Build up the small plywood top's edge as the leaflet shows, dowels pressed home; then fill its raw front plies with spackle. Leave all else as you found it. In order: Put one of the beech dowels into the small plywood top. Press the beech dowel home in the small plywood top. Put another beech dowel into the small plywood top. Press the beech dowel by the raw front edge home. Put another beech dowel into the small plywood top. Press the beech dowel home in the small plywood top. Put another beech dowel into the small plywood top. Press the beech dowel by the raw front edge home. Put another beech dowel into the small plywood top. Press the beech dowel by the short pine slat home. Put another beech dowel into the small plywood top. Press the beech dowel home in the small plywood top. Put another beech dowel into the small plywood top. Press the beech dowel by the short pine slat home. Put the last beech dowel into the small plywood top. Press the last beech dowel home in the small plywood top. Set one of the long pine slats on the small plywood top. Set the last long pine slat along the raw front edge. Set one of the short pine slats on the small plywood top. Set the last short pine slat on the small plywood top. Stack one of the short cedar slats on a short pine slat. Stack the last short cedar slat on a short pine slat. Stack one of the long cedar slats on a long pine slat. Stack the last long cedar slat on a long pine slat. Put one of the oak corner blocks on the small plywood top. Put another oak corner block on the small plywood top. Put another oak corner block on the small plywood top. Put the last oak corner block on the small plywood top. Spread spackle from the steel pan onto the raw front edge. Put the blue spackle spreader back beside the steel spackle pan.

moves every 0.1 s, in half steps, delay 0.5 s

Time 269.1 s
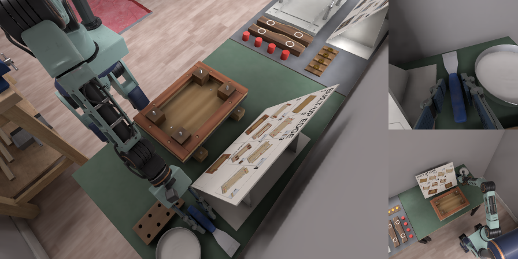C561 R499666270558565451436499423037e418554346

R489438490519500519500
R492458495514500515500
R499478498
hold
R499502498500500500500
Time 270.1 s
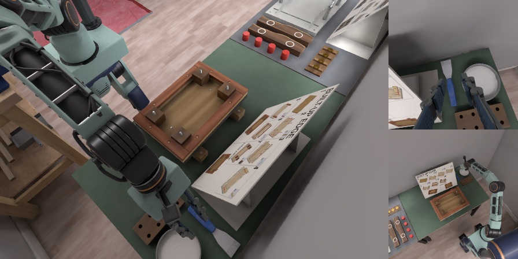C561 R494633265538587469437499422037e403550343

hold
hold
hold
hold
hold
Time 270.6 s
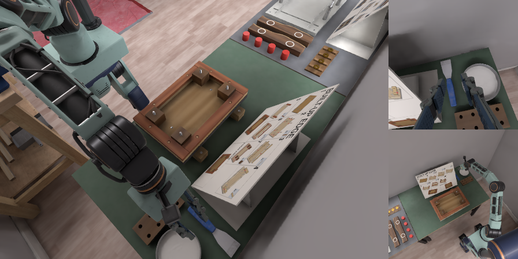C561 R494633265538587469437499422037e403550342

hold
hold
hold
hold
hold
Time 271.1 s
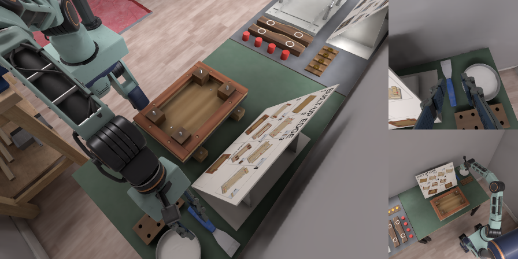C561 R494633265538587469437499422037e403550342

hold
hold
hold
hold
hold
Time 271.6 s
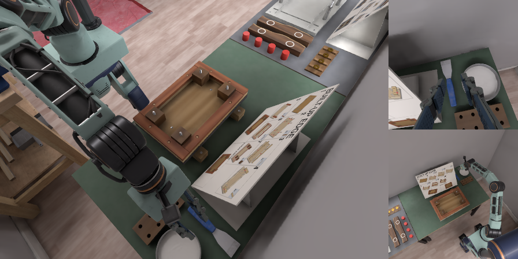C561 R494633265538587469437499422037e403550342

done
